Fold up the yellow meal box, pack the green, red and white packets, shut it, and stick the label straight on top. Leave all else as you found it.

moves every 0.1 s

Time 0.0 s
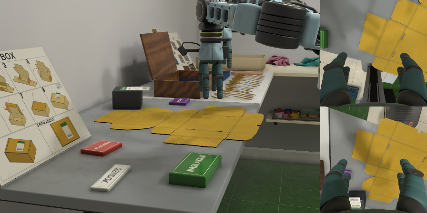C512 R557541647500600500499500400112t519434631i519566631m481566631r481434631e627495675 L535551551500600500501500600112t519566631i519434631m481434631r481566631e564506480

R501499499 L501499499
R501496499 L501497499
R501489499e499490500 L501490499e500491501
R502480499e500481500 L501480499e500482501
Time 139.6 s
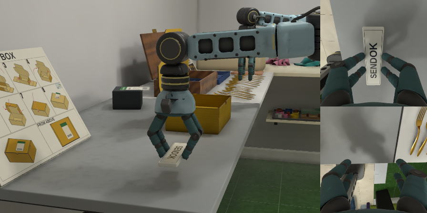C512 R585555670502600507528493596098t519443631i519557631m481557631r481443631e657509688 L508572477500600500404500527034t519525630i519474631m481475631r481525631e582510459

hold
hold
hold
hold
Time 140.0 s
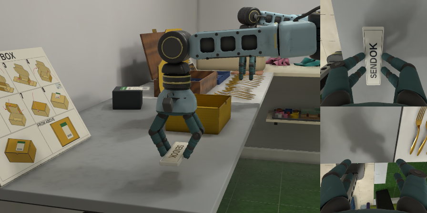C512 R585554670502600507528493596098t519443631i519557631m481557631r481443631e657509688 L509571477500600500404500527034t519525630i519474631m481475631r481525631e583510458

hold
hold
hold
L507494523
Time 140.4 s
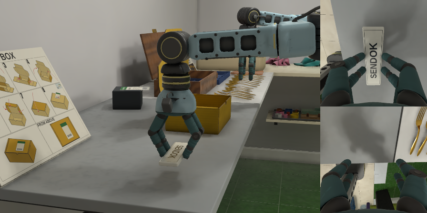C512 R585554670502600507528493596098t519443631i519557631m481557631r481443631e657509688 L508572477500600500404500527034t519525630i519474631m481475631r481525631e583510458

L512490546
L517487564
L519486570
L520485572
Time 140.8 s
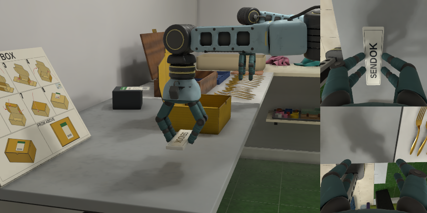C512 R585555670502600507528493596098t519443631i519557631m481557631r481443631e657509688 L513568497500600500404500527034t519525630i519474631m481475631r481525631e581510460

L520485572
L520485572
L519486571
L519486571
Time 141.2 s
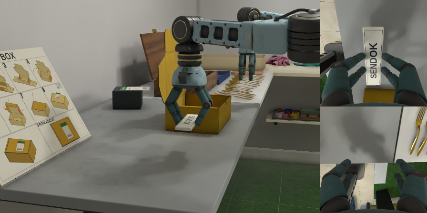C512 R585555670502600507528493596098t519443631i519557631m481557631r481443631e657509688 L519563520500600500404500527034t519525630i519474631m481475631r481525631e575511467

L519486571
L519485571
L519486571e478499544
L518488572501501500500
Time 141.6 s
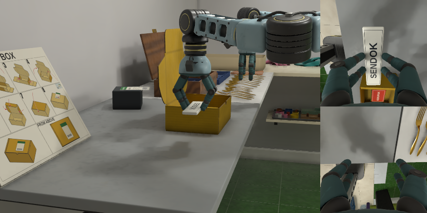C512 R585555670502600507528493596098t519443631i519557631m481557631r481443631e657509688 L524559544500600499404500527034t519525630i519474631m481475631r481525631e568512479

L517491572
L515495573501502500500
L514499573
L513500573500502500500
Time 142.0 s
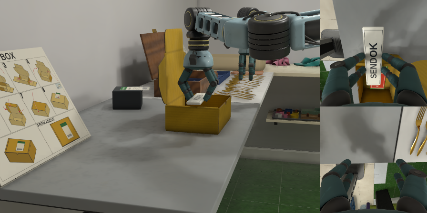C512 R585555670502600507528493596098t519443631i519557631m481557631r481443631e657509688 L529557568501600500404501529034t519525630i519474631m481475631r481525631e562512498

L513500573
L513501573501502501500
L513503571501502501500
L511512561501502501500
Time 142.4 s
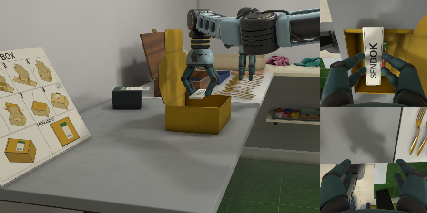C512 R585555670502600507528493596098t519443631i519557631m481557631r481443631e657509688 L532558593501600499405501531034t519525630i519474631m481475631r481525631e562511520

L509523548
L505533529
L503537514
L501533503
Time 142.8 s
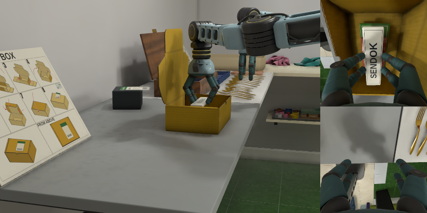C512 R585555671502600507528493596098t519443631i519557631m481557631r481443631e657509688 L534568603501600499405501531034t519525630i519474631m481475631r481525631e566513533

L500525499t500491498i500515496m500514496r500486496
L500515498t500497499i500505499m500505499r500495499
Lt500501500i500499500m500499500r500501500
Lt500503500i500497500m500497500r500503500
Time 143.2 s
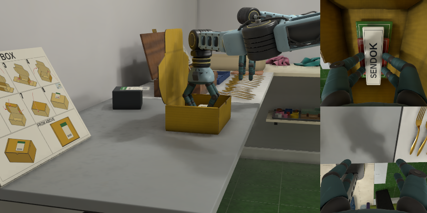C512 R585555670502600507528493596098t519443631i519557631m481557631r481443631e657509688 L534573603500600500405500531037t519526630i519472631m481473631r481527631e567516534

Lt500505500i500495500m500495500r500505500
Lt500508500i500493500m500493500r500507500
Li500495500
Lt500503500m500497500
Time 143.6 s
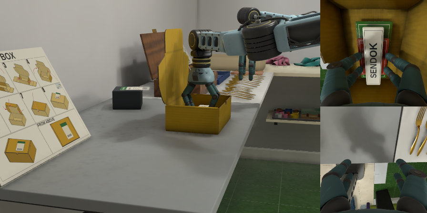C512 R585555670502600507528493596098t519443631i519557631m481557631r481443631e657509688 L534573603500600500405500531050t519533630i519467631m481467631r481532631e567516534

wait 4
L501500497
hold
hold
hold
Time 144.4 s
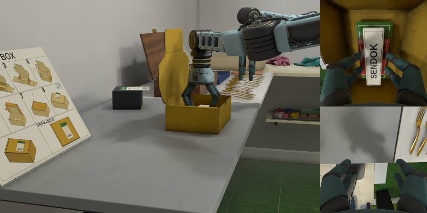C512 R585555670502600507528493596098t519443631i519557631m481557631r481443631e657509688 L534574603500600500405500532051t519534630i519466631m481467631r481534631e567516533

hold
R488491499498516501500t500512500i500488500m500488500r500512500 L500476497
R475482500495531502500 L499454494t500496500i500505500m500505500r500495500
R465475500493543502500t500511500i500489500m500488500r500512500 L496442482502501500500
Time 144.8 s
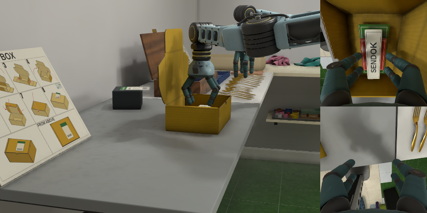C512 R580551671502600503547497588079t519453631i519548631m481548631r481452631e654509687 L534565602500600500405500531047t519532630i519468631m481468631r481532631e566513532

R462472499492548502500t500511500i500489500m500489500r500511500 L493445468503501500500t500496500i500505500
R462472499492549503500t500511500i500489500m500488500r500512500 L490452452505502501500t500496501i500505500m500505500r500495500
R462472497492549503500t500511500i500489500m500488500r500512500 L487457443506502501500t500496501i500504500r500496500
R460473493493546503500t500512500i500488500m500488500r500512500 L485460438506502501500t500498500
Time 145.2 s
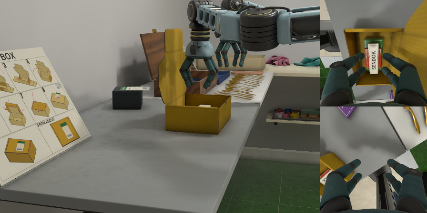C512 R567543670499600493586505550054t519466631i519536631m481536631r481465631e643509684 L530550587498600506406496533037t519527631i519473631m481473631r481527631e561508517

R456475487493543503500t500510500i500488500m500488500r500511500 L481462438506502500500t500494499i500511498m500510498r500490498
R450477478494537502500t500505500i500495500m500495500r500505500 L473463443506502500500t500497499i500504499m500503499r500497499
R446479470495533502500t500503500i500494500m500495500r500505500 L463465449506502500500t500494499i500508498m500508498r500492498
R443480464496530502500t500504499i500495499m500495499r500505499 L455466457505502501500t500502501i500496501m500496501r500504501
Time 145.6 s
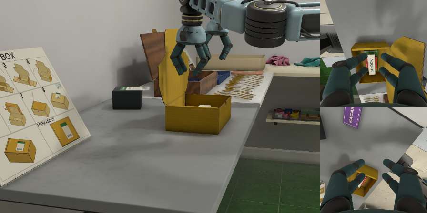C512 R551535663493599488599508510038t519473631i519528631m481527631r481473631e629507678 L520538570498599513406493535025t519522630i519480630m481480629r481521629e561505501

R442481461497528502500t500501500i500499500m500499500r500501500 L451468468505502501500
R441482460496528503500i500499500m500499500r500501500 L450473491505502501500
R445483462497526503500t500499500 L453479511504501501500
R461488473498519502500 L468487518
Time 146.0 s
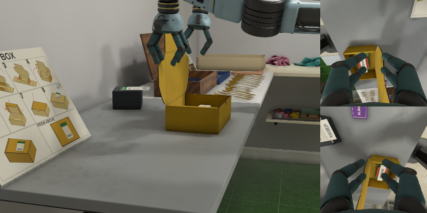C512 R532530651488598486597509479035t519474631i519526631m481526631r481474631e613501664 L504529567499598519407492536034t519525631i519475631m481475631r481525631e560499506

L484493513501500502500i500499500
R494496495
hold
hold
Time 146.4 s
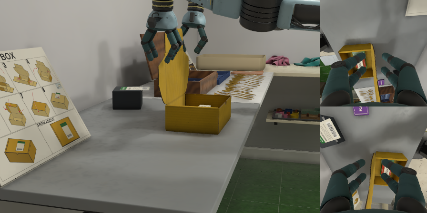C512 R528528649486598487596510473035t519474631i519526631m481526631r481474631e609498658 L501528569497598519407490536034t519525631i519475631m481475631r481526631e561496512

R501500499500500501500
hold
hold
hold
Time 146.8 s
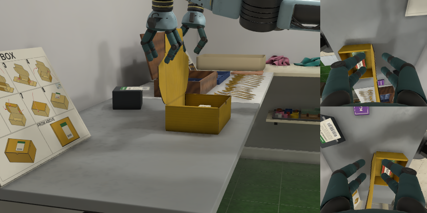C512 R528528648486598487596510473035t519474631i519526631m481526631r481474631e609498658 L501528569497598519407490536034t519525631i519475631m481475631r481526631e561496512

hold
hold
L503500500
hold
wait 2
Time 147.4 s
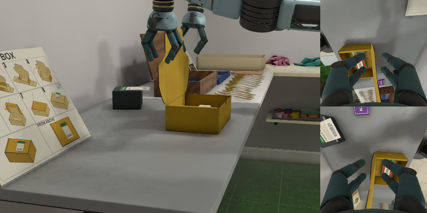C512 R528528648486598487596510473035t519474631i519526631m481526631r481474631e609498658 L502529569497598519407490536034t519525631i519475631m481475631r481526631e561496512

hold
R498510494500502500500t500505500i500495500m500495500r500505500 L503510502500497500500t500494500i500505500m500504500r500496500
R495520489499504500500t500511500i500489500m500489500r500511500 L504520505500495499500t500488500i500511500m500510500r500490500
R494526488499504499500t500512500i500487500m500488500r500512500 L503526507500495499500t500488500i500512500m500511500r500489500
R495524490t500502499i500496499m500496499r500504499 L502524507t500494500i500505500m500510500r500490500
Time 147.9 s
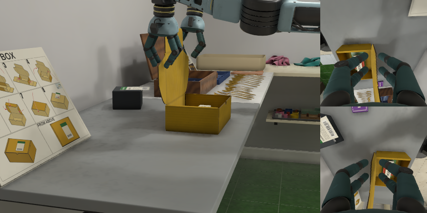C512 R527533646486598486595510470018t519483631i519518631m481518631r481482631e608501657 L502533571497598519406491532016t519516631i519483631m481482631r481518631e561499512

R498515493500501500500t500505498i500491497m500491497r500509497 L502515505t500497500i500505500m500505500r500496500
Rt500501500i500497499m500497499r500502499 L503507503t500498500i500502500m500501500r500499500
Rt500506499i500492498m500492498r500507498 Lt500494498i500507498m500505498r500495498
Rt500505499i500492498m500493498r500508498 Lt500495500i500505500m500504500r500496500
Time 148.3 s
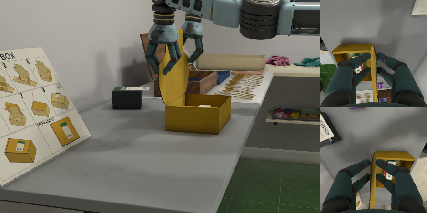C512 R526537644486598486595509469008t519487630i519511630m481511630r481488630e608502657 L502537572497598519405491531008t519512631i519487631m481487631r481514631e561501512

Rt500507497i500490496m500490496r500511496 Lt500495500
Rt500506498i500491496m500491496r500510496 Lt500496501i500503501m500503501r500498501
Rt500506498i500491496m500491496r500509496 Lt500498500i500504501m500504501r500496501
Rt500505499m500492497 Lt500500499i500499500
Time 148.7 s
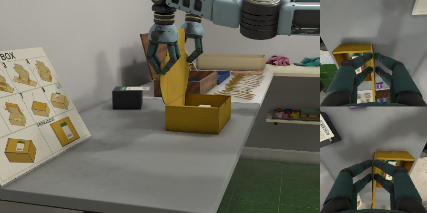C512 R526537644486598486595509469000t519491629i519507628m481507628r481492629e608503657 L502537572497598519405491531001t518507632i519491631m481491631r481510631e561500512

Li500499499r500495500
Rr500509496 Lt500495498i500506497m500504498r500496498
Lt500491497i500512495m500509495r500491495
Lt500489496i500517493m500515492r500486493
Lm500515492r500486493
R503499499500501500500 L502500499500498500500
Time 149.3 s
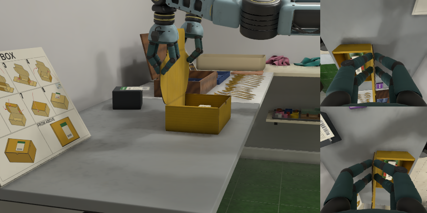C512 R526537644486598486595509469000t519492629i519507629m481507629r481492629e608502657 L502538572497598519405491531000t519506631i519492631m481493631r481507631e561501512

R507500498499508500500 L507500497501492500500m500514493
R513500495499515501500 L513500496502485500500
R516500494498521501500 L517500495502479500500
R516500493498524501500 L517500496503476499500
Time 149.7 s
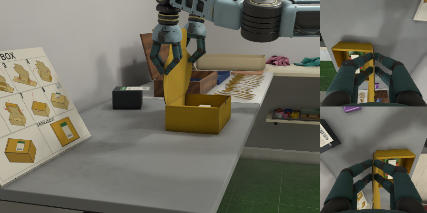C512 R528538643483598488590510457000t519492629i519506628m481507629r481492629e611505661 L505538571494598519402490518000t518506631i519492631m481493631r481507631e560502507

R515500493497525501500 L516500497503475499500
R514501492497525501500 L516501498503475499500
R514501491497524501500i500493497m500491496r500508497 L516501498503476499500
R513501490497524501500 L516501499503476500500
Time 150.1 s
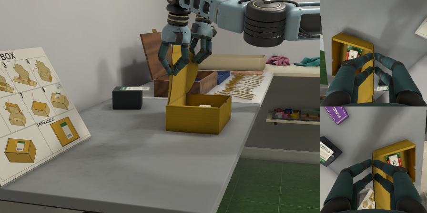C512 R533538641479597491574510433000t519491630i519506628m481508629r481493629e615508666 L510538571488597520401490490000t518506631i519493631m481493631r481507631e561505501

R512502490497524503500 L516501500504476501500
R511502490498525504500 L515502501505476502500
R511502490498524505500 L515502502505476502500
R510503489498524505500 L515502502505476502500
